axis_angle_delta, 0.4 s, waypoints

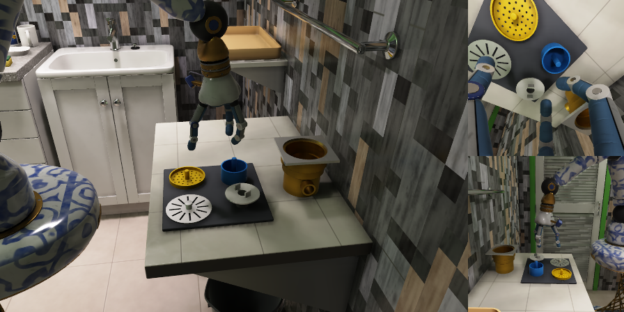R 517 119 148, 14 1 -99, 99 7 14, 72, tips 0 -82 147, 21 12 147, -21 12 147. Base. Camera 349 -609 528, 21 84 -50, 97 -24 1

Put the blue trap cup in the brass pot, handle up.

position: 1.3 3.0 -4.4; rotation: 0.03 -0.12 -0.99 10.9; gripper: 7.1; thumb: 0.0 0.0 0.0; index: 0.0 0.0 0.0; middle: 0.0 0.0 0.0
base: 0.0 0.0 0.0
